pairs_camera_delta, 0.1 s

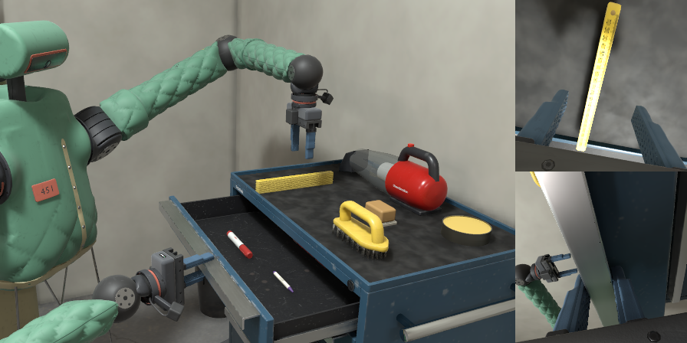R -107 197 1112, 75 -19 63, -2 95 32, 24. L 119 -57 1409, -2 95 32, 41 30 -86, 69. Camera 606, 2 -95 -32

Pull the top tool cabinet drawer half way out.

R: position x=+0 y=+0 z=+0 rotation rx=-0.2 ry=+0.0 rz=+0.1 grip=-24 | L: position x=+0 y=+0 z=+0 rotation rx=+0.1 ry=+0.1 rz=-0.1
